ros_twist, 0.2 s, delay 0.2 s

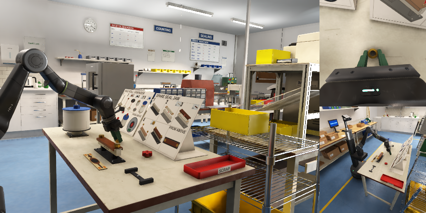R 700 73 17, 41 9 -91, 21 -98 0, 29. Base. Camera 153 -1117 350, 56 82 -11, 83 -56 3

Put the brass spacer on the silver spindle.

twist: {linear: {x: -0.025, y: 0.042, z: 0.149}, angular: {x: 0.00, y: 0.01, z: 0.09}}
gripper: {position: 0.019}
cmd_vel: {linear: {x: 0.000, y: 0.000}, angular: {z: 0.00}}
